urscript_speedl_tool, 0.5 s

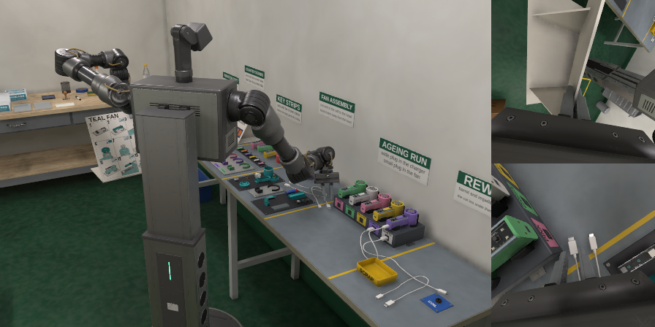R 380 946 1864, 6 91 -41, -100 4 -5, 21. L -540 585 2014, 28 87 -41, 48 -50 -72, 3. Base. Camera 1782, 0 38 92, 100 1 0

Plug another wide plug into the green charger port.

speedl(in_tool([-0.007, 0.001, 0.043, -0.08, 0.06, -0.01]), a=5) # right
rq_move(207) # right
speedl(in_tool([0.000, 0.000, 0.000, 0.00, 0.00, 0.00]), a=5) # left
rq_move(254) # left
set_base([0.000, 0.000, 0.000])
